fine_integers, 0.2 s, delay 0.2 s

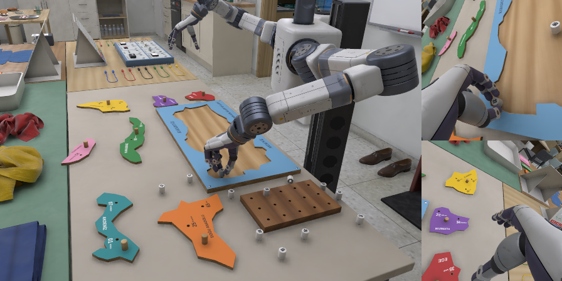R 500 -240 229, 0 0 -100, 100 0 0, 96, tips 15 -12 123, 21 106 124, 4 106 125, -13 107 122, -28 104 102. L 358 470 38, 0 0 -100, -77 64 0, 15, tips 15 -32 124, 24 -61 125, 6 -62 125, -10 -40 66, -21 -39 60. Base. Camera 410 1294 549, -2 -89 -46, -100 2 1
50020,-24045,22942,-22214,-22213,7,9600,1496,-1204,12306,2110,10565,12424,396,10633,12532,-1253,10668,12163,-2813,10436,10223,35791,46953,3772,13270,-28463,29,1535,1501,-3155,12398,2383,-6141,12500,628,-6240,12496,-981,-4013,6598,-2108,-3933,5956,0,0,0

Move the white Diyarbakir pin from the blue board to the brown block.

50002,-24072,22947,-22214,-22213,2,9600,1492,-1200,12307,2113,10562,12425,393,10631,12533,-1256,10665,12164,-2815,10434,10224,35798,46867,3140,13288,-28503,3,829,1501,-3443,12398,2385,-5800,12503,628,-5849,12497,-989,-4026,6549,-2083,-3929,5959,1,3,-1
